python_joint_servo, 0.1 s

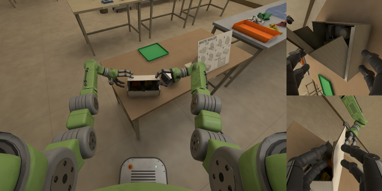R joints 14 33 39 15 122 -136 -13, 612 -100 198, -7 95 -30, 56 29 78, 27, tips 18 -22 147, 18 22 147, -18 21 147, -18 -21 147. L joints 12 36 31 22 89 -112 -61, 674 122 124, 13 -79 -61, -2 61 -79, 110, tips 19 63 147, 18 -63 147, -18 -62 146, -18 63 146. Torso joints 703. Base. Head 0 55. Camera 107 0 739, 57 0 -82, 0 -100 0
right.servo_j([0.253, 0.578, 0.677, 0.254, 2.123, -2.372, -0.228])
right.gripper.move(0.027)
right.move_thumb(0.018, -0.022, 0.147)
right.move_index(0.018, 0.022, 0.147)
right.move_middle(-0.018, 0.021, 0.147)
right.move_ring(-0.018, -0.021, 0.147)
left.servo_j([0.214, 0.630, 0.535, 0.388, 1.558, -1.955, -1.060])
left.gripper.move(0.110)
left.move_thumb(0.019, 0.063, 0.147)
left.move_index(0.018, -0.063, 0.147)
left.move_middle(-0.018, -0.062, 0.146)
left.move_ring(-0.018, 0.063, 0.146)
torso.move(0.703)
base.move(0.000, 0.000, 0.000)
head.move(0.000, 0.961)

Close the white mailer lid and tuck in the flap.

right.servo_j([0.253, 0.582, 0.672, 0.253, 2.123, -2.372, -0.230])
right.gripper.move(0.024)
right.move_thumb(0.018, -0.018, 0.147)
right.move_index(0.018, 0.019, 0.147)
right.move_middle(-0.018, 0.017, 0.147)
right.move_ring(-0.018, -0.018, 0.147)
left.servo_j([0.214, 0.629, 0.535, 0.389, 1.555, -1.954, -1.063])
left.gripper.move(0.095)
left.move_index(0.018, -0.058, 0.148)
left.move_ring(-0.018, 0.064, 0.146)
head.move(0.001, 0.961)
